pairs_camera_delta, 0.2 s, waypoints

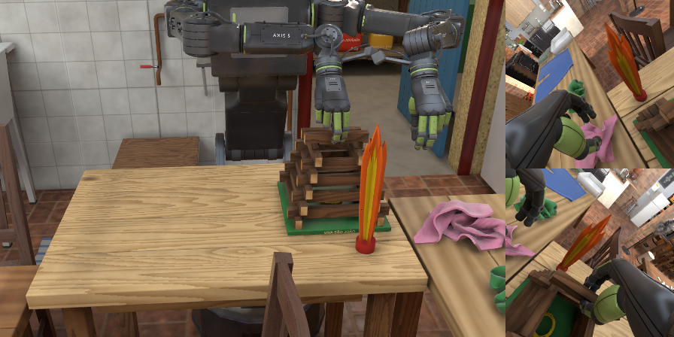R 195 -76 1253, 1 89 46, 5 46 -89, 13, tips 15 32 124, 24 60 125, 7 60 125, -10 42 56, -22 42 51. L 378 -65 1227, 1 88 47, -7 -46 88, 30, tips 15 -24 124, 24 -69 125, 6 -70 125, -10 -40 66, -22 -40 59. Base. Camera 733, -1 -89 -46

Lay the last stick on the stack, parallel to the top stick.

R: position x=+6 y=+8 z=+5 rotation rx=-0.1 ry=+0.0 rz=-0.3 grip=-13 thumb thumb_x=+1 thumb_y=+16 thumb_z=-5 index index_x=-1 index_y=-8 index_z=-3 middle middle_x=-1 middle_y=-8 middle_z=-3 ring ring_x=-1 ring_y=+0 ring_z=+1 little little_x=+0 little_y=+0 little_z=+0 | L: position x=-1 y=+0 z=+0 rotation rx=+0.1 ry=+0.0 rz=+0.0 grip=-1 thumb thumb_x=+0 thumb_y=-1 thumb_z=+0 index index_x=+0 index_y=+0 index_z=+0 middle middle_x=+0 middle_y=+0 middle_z=+0 ring ring_x=+0 ring_y=+0 ring_z=-1 little little_x=+1 little_y=+0 little_z=+0 | base forward=+0 left=+0 turn_left=+0.0
